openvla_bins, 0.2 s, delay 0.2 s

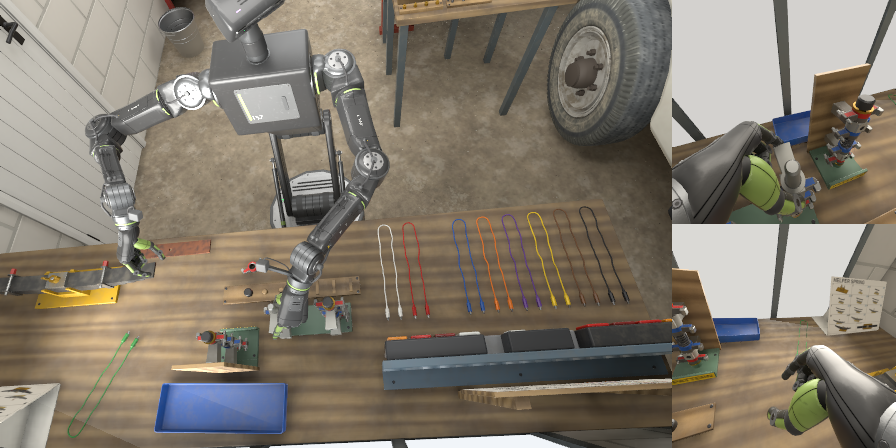R -538 122 1063, 46 56 68, -53 79 -30, 27, tips 15 17 124, 15 76 125, 6 44 74, -10 40 66, -21 39 60. L -160 251 966, -43 39 81, -5 -91 41, 52, tips 15 -3 125, 15 -95 127, 6 -45 62, -10 -43 56, -22 -42 51. Base. Camera 1167, -11 -40 -91

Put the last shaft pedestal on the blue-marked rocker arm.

128 128 128 128 128 128 73 128 128 128 128 128 128 128 128 128 128 128 128 128 128 128 129 127 126 128 128 128 144 128 131 128 127 126 127 128 128 128 128 128 128 128 128 128 128 128 128
